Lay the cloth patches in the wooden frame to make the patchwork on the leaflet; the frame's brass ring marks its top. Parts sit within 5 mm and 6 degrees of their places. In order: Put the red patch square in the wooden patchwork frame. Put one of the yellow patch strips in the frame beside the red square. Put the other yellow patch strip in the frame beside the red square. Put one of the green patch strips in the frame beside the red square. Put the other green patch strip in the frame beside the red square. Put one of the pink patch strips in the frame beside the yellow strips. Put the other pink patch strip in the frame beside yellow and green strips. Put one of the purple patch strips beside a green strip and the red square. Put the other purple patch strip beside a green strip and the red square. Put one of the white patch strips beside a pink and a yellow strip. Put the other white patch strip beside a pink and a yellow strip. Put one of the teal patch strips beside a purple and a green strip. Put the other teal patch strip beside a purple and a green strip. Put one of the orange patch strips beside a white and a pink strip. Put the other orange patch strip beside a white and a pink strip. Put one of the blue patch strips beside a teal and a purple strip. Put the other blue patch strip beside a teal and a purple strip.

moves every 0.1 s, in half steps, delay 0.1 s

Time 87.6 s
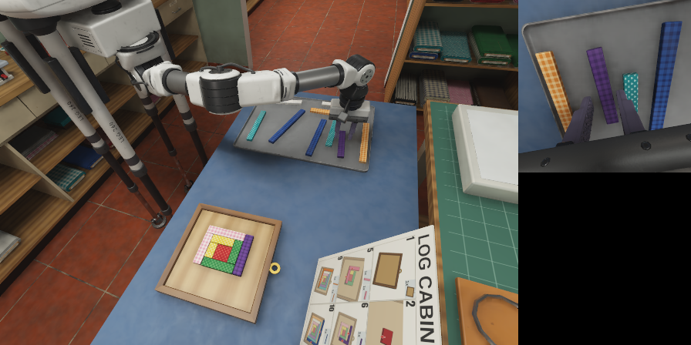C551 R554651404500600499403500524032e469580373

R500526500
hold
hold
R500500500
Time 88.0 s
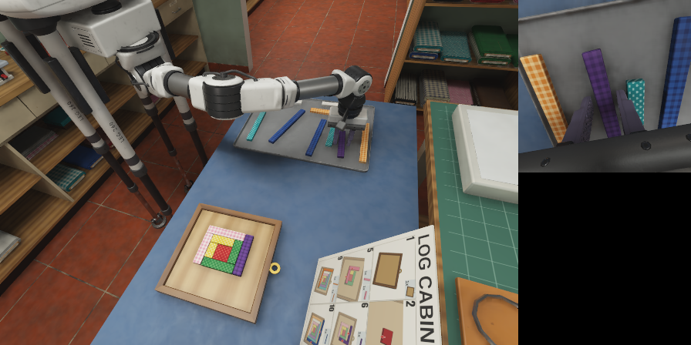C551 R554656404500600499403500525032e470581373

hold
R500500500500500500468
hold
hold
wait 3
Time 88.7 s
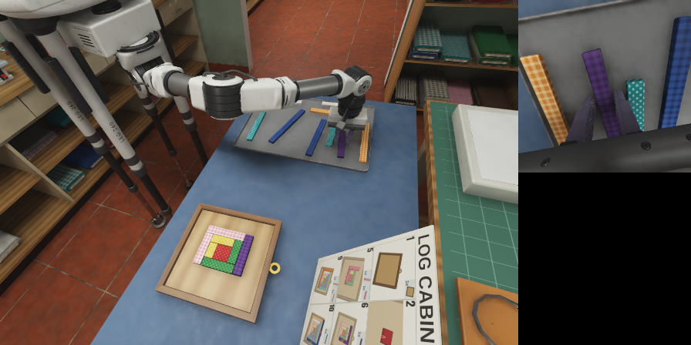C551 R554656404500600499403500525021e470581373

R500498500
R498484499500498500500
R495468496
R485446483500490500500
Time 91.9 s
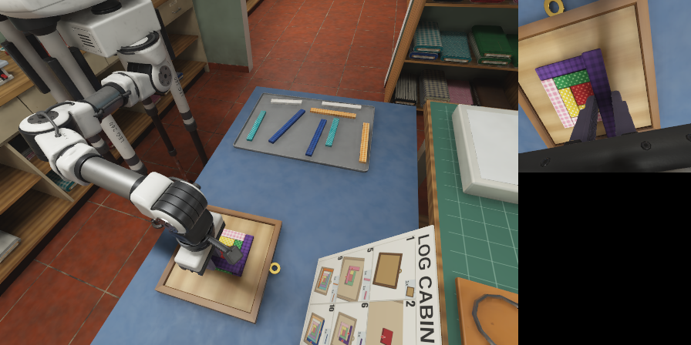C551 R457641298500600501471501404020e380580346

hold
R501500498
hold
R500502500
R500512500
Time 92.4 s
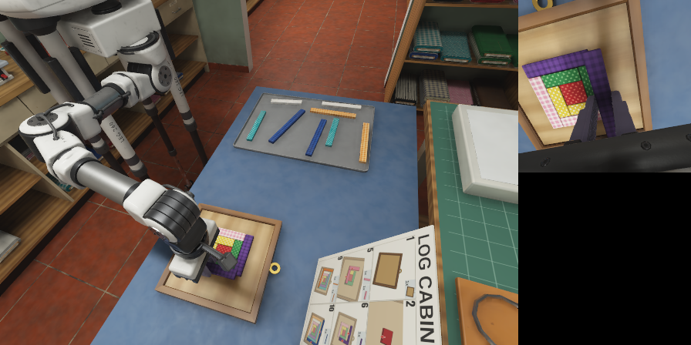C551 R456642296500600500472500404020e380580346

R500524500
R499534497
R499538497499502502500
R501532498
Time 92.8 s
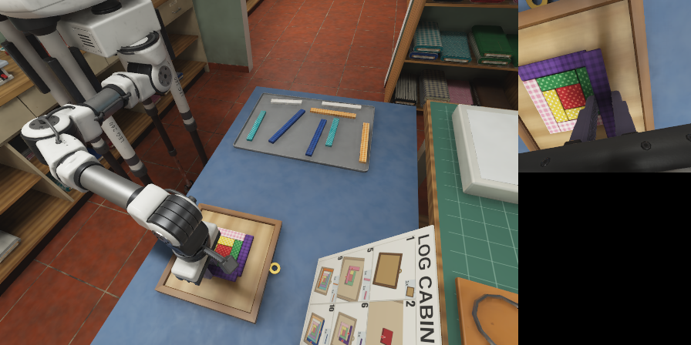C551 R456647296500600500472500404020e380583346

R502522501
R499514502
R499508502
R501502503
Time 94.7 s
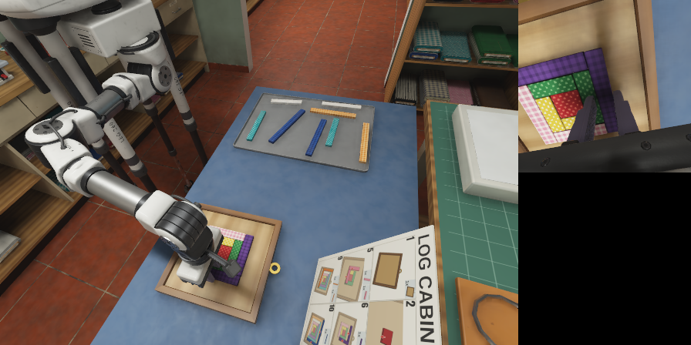C551 R456647298499600500471499404032e380583346

R520456567500498500500e486478507
R529466592
R533480604502498501500
R535488609
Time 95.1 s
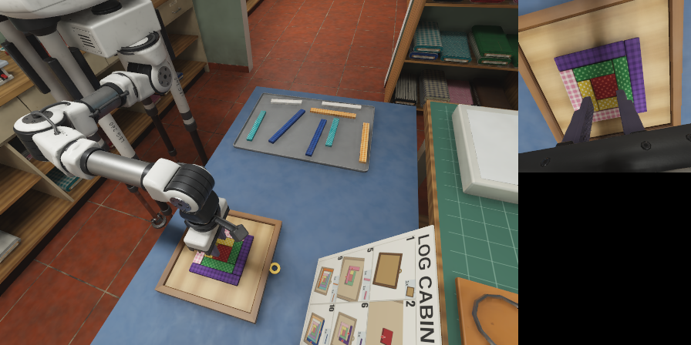C551 R462641315499600499472499404032e377578348

R535496609
R535500609
R535500609500498500500
R535500609
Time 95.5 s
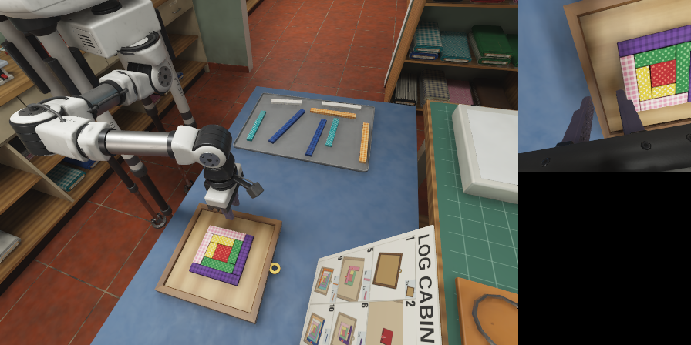C551 R469640338499600499473499404032e379575348

R535502609502498501500
R535502609503498499500
R536500608e547498491
R535500609500498500500
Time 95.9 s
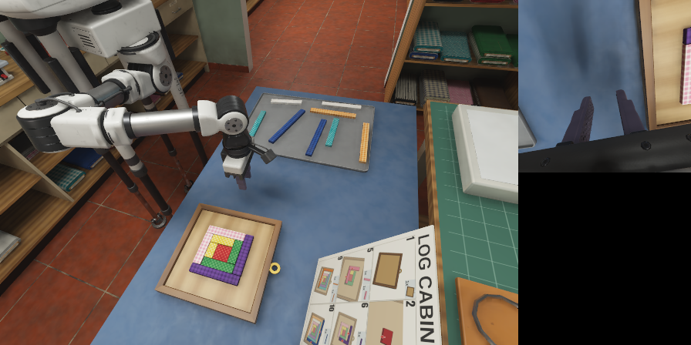C551 R477640364500600500474500403032e387573346

R535500609
R535500609502498501500
R535500609503498499500
R535500609
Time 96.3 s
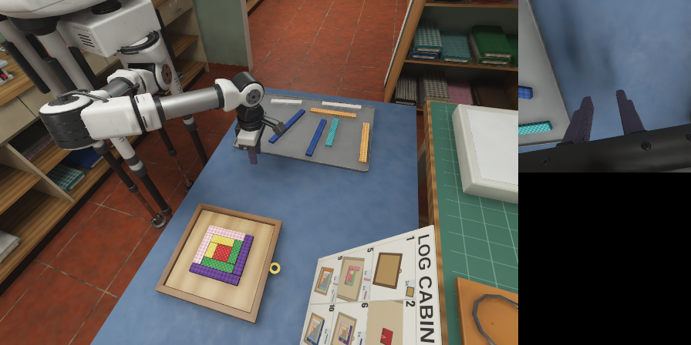C551 R485640387500600500475500403032e403570346

R536500608500498500500
R536500608
R535502609500498500500e604496521
R535500609
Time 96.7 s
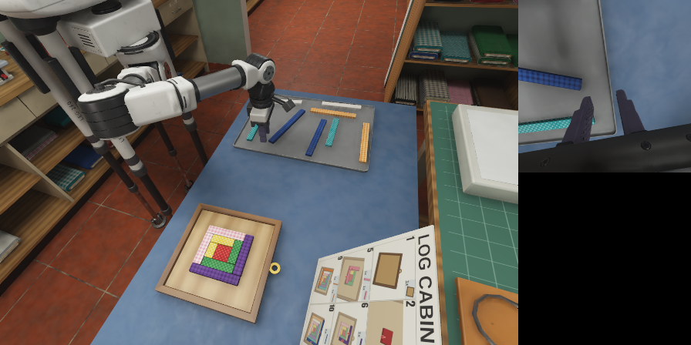C551 R491641407499600499476499403032e424568349

R535500609503498499500
R536500608503498499500
R536500608
R537498610500498500500
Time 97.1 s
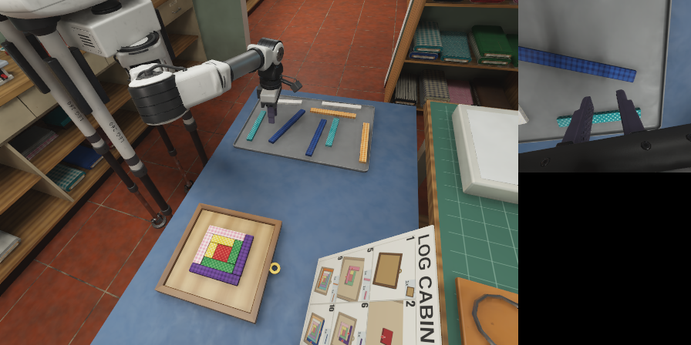C551 R500641433500600500478500403032e446567358

R537500610
R535502609501498498500
R534502607501498498500e584508575
R534506602e577516575
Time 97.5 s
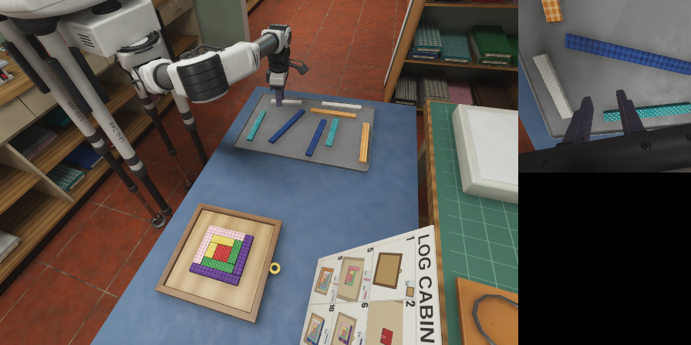C551 R507641456500600500479500402032e465567374

R531512595500498500500e569516576
R523518570
R514518545
R507512520503500499500
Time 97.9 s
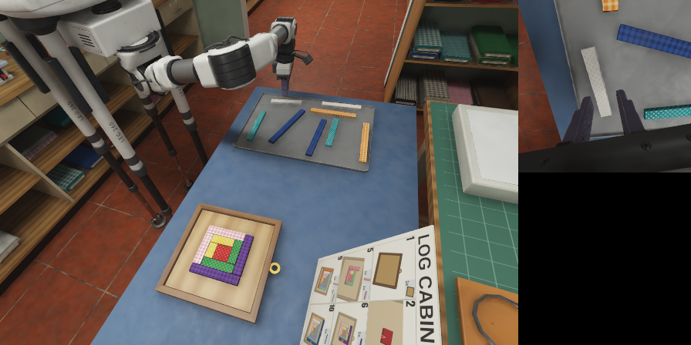C551 R511644469499600499480499402032e476570387

hold
hold
hold
R501514498
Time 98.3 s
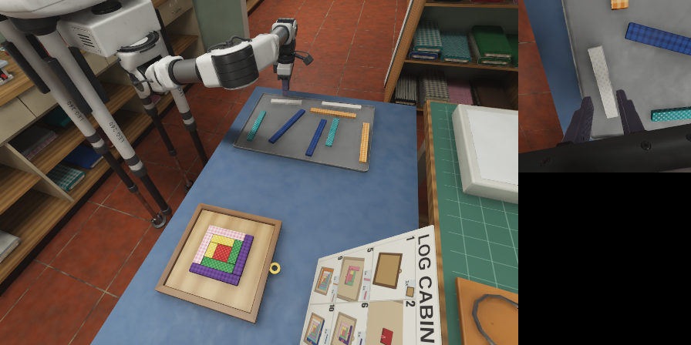C551 R511645470500600500480500402032e477570387

R501528498
R500542500
R500546500
R500540500
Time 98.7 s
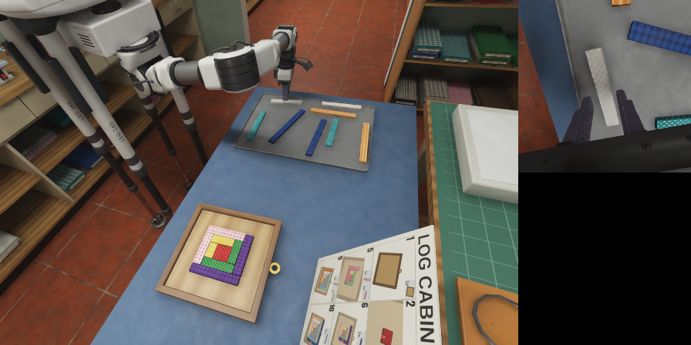C551 R511654470500600500480500402032e478574387

R500526500
R500512500
hold
hold
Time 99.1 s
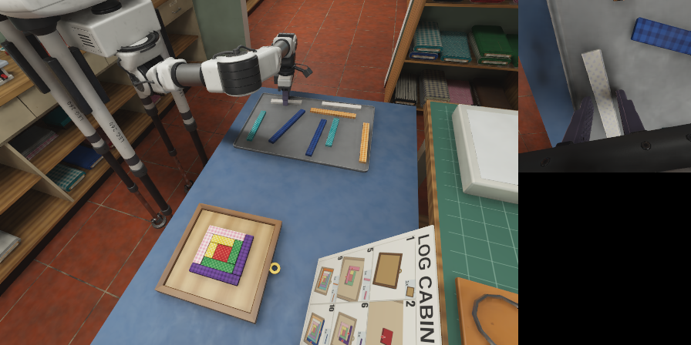C551 R511656470500600500480500402032e479576387

R500500500500500500468
hold
hold
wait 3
R500498500
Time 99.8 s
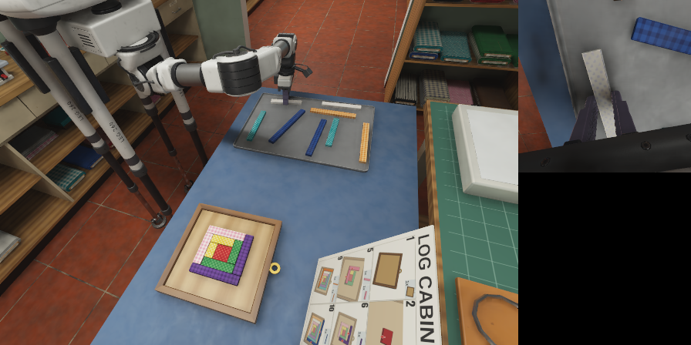C551 R511656470500600500480500402020e479576387

R498484499
R498466495500496500500
R489446478500490500500
R481434458500484500500
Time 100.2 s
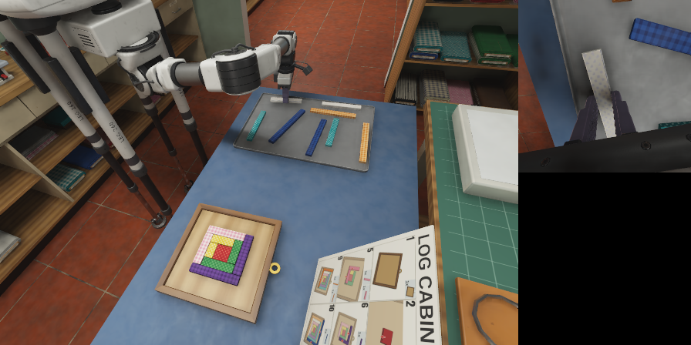C551 R511651469500600500482500402020e476572385

R469440433498478499500
R461456415500474500500
R457474405500474500500
R456486402499474502500
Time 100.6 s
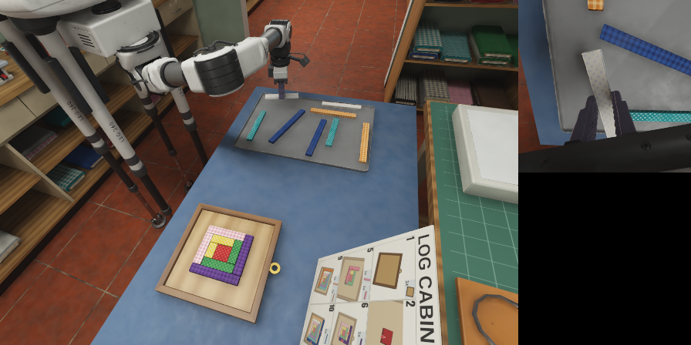C551 R503639451501600501500501400020e462567370

R454494401499472502500
R455500399499472502500
R455502399497472501500
R455500399498472499500
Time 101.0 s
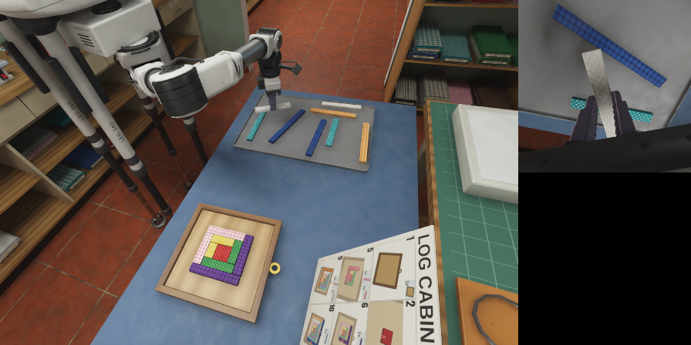C551 R495639433500600500518500402020e442568356

R455500399500472500500
R455500399499474502500
R455500399499474502500
R454500401499472502500
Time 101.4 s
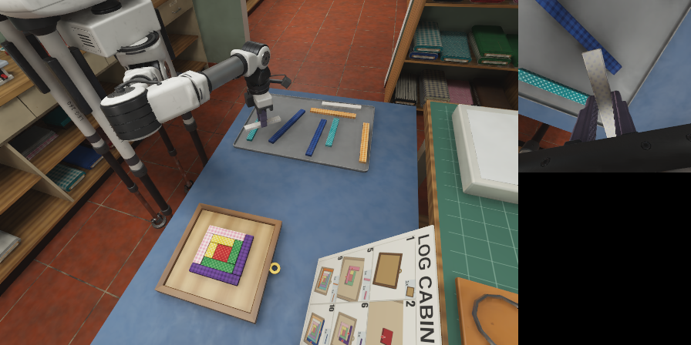C551 R484639409500600500539500408020e418572346

R455500399500472500500
R455500399500472500500
R455500399500472500500
R454500401497472501500
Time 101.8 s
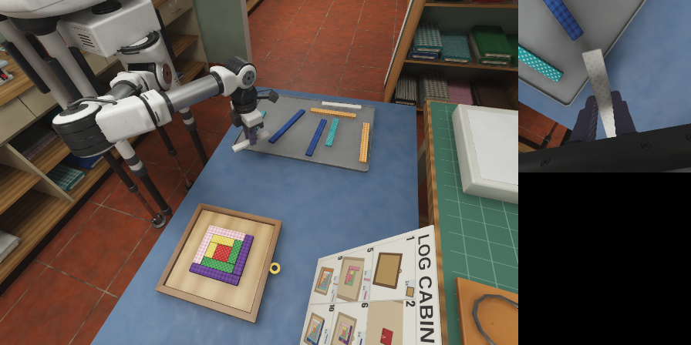C551 R474639388500600501557500418020e394577344

R454500401497474501500
R455500399499474502500
R457500400500472500500
R455500399500472500500
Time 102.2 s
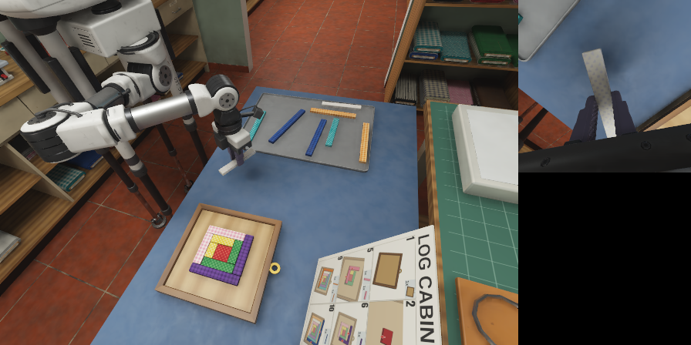C551 R466639369500600500570500429020e376581347

R455500399498472499500
R455500399498472499500
R455500399499472502500
R455500399499472502500
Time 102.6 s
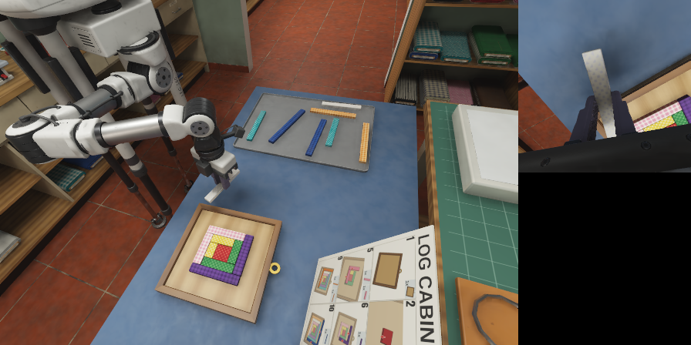C551 R455639345500600500585500447020e365584351

R457500400498472499500
R456502402498474499500
R458504407500474500500
R462508413499476502500
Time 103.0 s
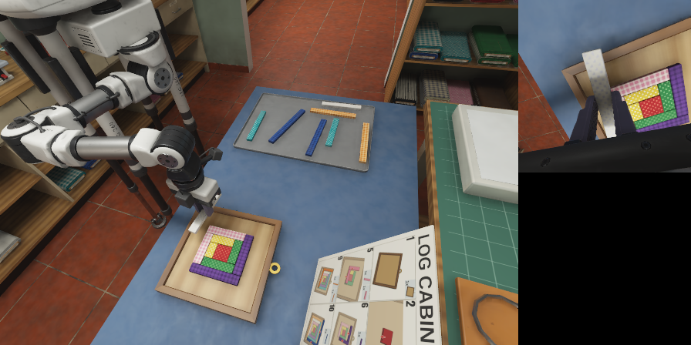C551 R447639327500600500593500462020e360587353

R471512434497484501500
R482514460498492499500
R492508482
hold
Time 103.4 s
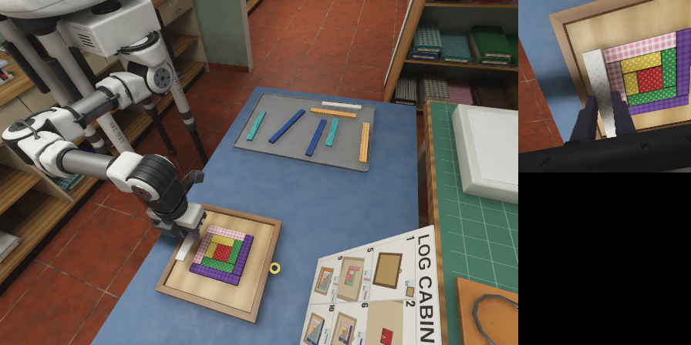C551 R442642315500600500596500472020e360588354

hold
hold
R500512500
R499526502
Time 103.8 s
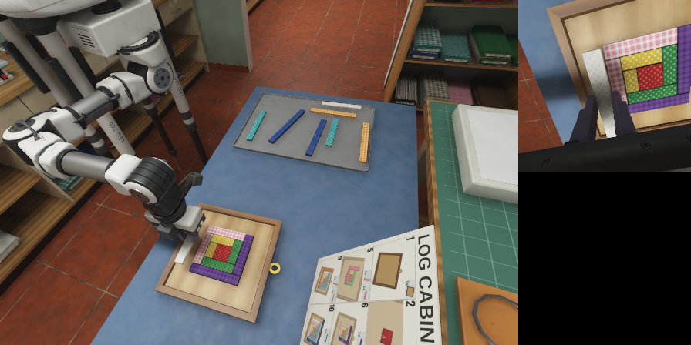C551 R442642314500600500596500472020e360588354

R499536502
R497540501499500502500e497526497
R498534499
R500522500
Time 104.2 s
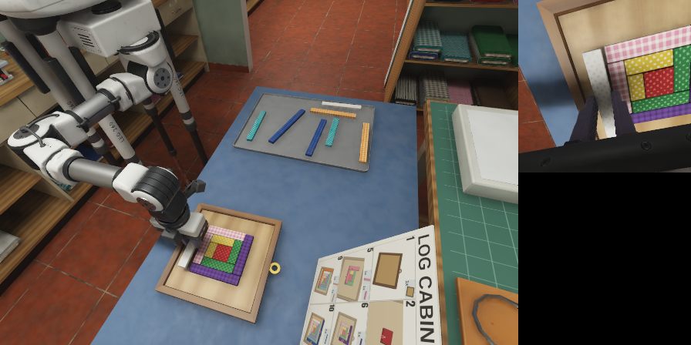C551 R442650315499600500596501472020e359593353

R503512499
hold
R503502499
hold
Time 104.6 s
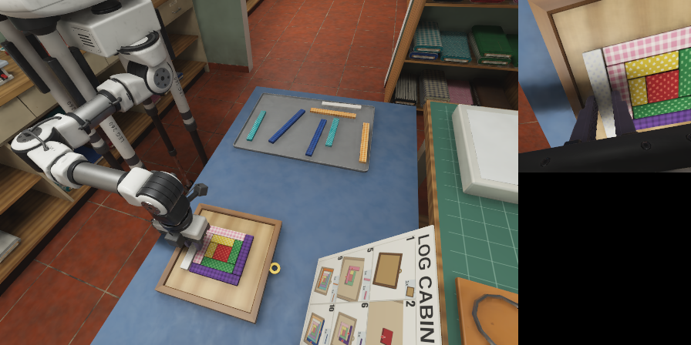C551 R442652315499600499596501472020e360594353

hold
hold
R500500500500500500510
R500500500500500500504
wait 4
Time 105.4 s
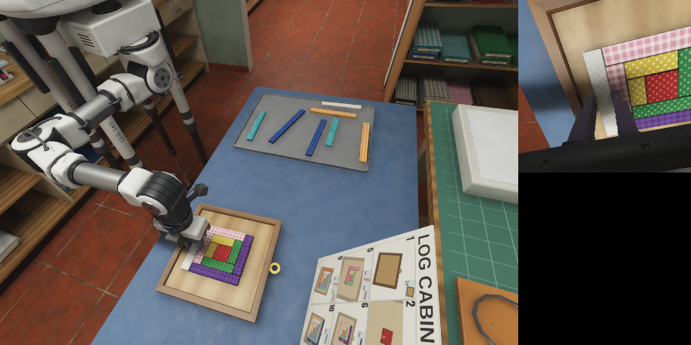C551 R442652314499600499596501472024e360594353

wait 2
R501484503500500500504
R507468509500502500500
R525456530498508499500
R544456550500516500500
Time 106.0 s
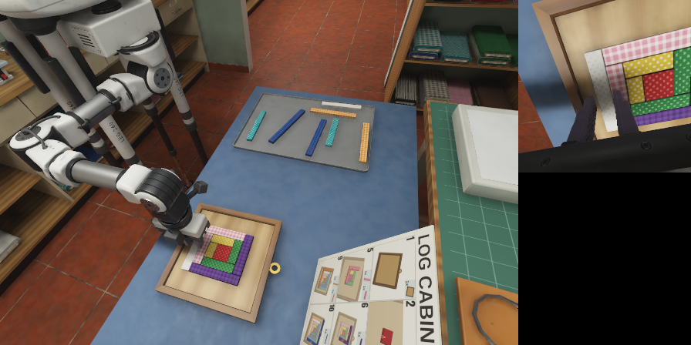C551 R443647316499600499596501471028e361591353

R561466568500522500500
R570478578500526500500
R572490583500528500500
R572496583500528500500
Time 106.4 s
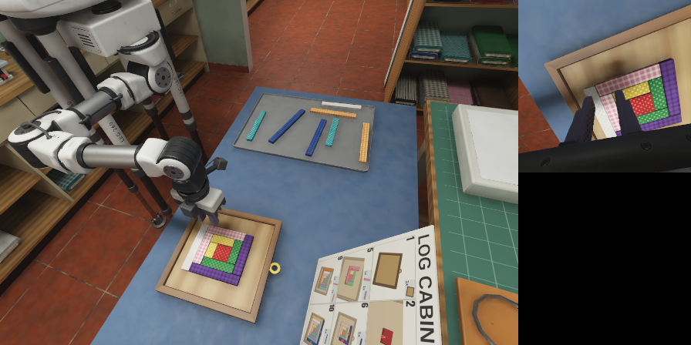C551 R458641333499600499588500453028e369587349

R574498584501526498500
R573500586501526498500
R573500586502528501500e573496480
R572500583502528501500e578498482
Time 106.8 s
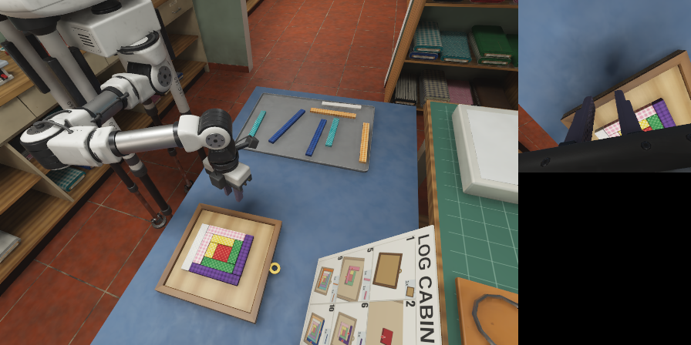C551 R471641349499600499579500439028e383585345

R574500584501528498500e583496487
R574500584501528498500e588494491
R574500584500528500500
R573500582500528500500
